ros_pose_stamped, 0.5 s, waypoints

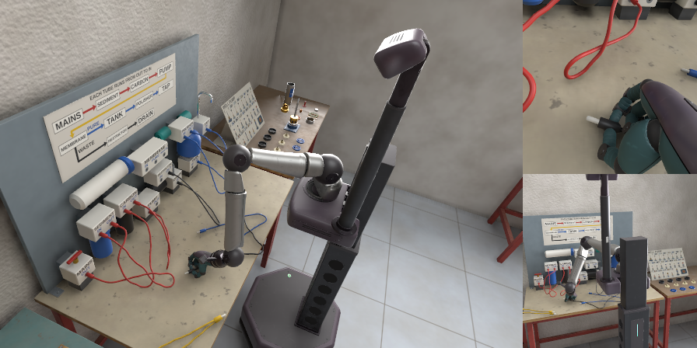R 426 356 0, 27 36 -89, 81 -59 0, 0, tips 18 38 105, 18 60 106, 7 44 65, -10 41 58, -21 40 53. Base. Camera 44 1063 1161, 19 -76 -62, -93 -35 14
pose: {position: {x: 0.4261, y: 0.3557, z: 0.0002}, orientation: {x: -0.868, y: -0.439, z: -0.205, w: 0.103}}
gripper: {position: 0.0000}
thumb: {thumb_x: 0.0181, thumb_y: 0.0377, thumb_z: 0.1047}
index: {index_x: 0.0182, index_y: 0.0601, index_z: 0.1061}
middle: {middle_x: 0.0067, middle_y: 0.0439, middle_z: 0.0646}
ring: {ring_x: -0.0096, ring_y: 0.0408, ring_z: 0.0581}
little: {little_x: -0.0212, little_y: 0.0403, little_z: 0.0526}
base: {forward: 0.0000, left: 0.0000, turn_left: 0.000}

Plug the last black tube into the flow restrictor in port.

pose: {position: {x: 0.3943, y: 0.4097, z: 0.0938}, orientation: {x: -0.841, y: -0.488, z: -0.201, w: 0.115}}
thumb: {thumb_x: 0.0192, thumb_y: 0.0504, thumb_z: 0.0968}
index: {index_x: 0.0204, index_y: 0.0474, index_z: 0.0990}
middle: {middle_x: 0.0067, middle_y: 0.0449, middle_z: 0.0626}
ring: {ring_x: -0.0102, ring_y: 0.0435, ring_z: 0.0556}
little: {little_x: -0.0211, little_y: 0.0411, little_z: 0.0519}
base: {forward: 0.0005, left: 0.0000, turn_left: 0.001}
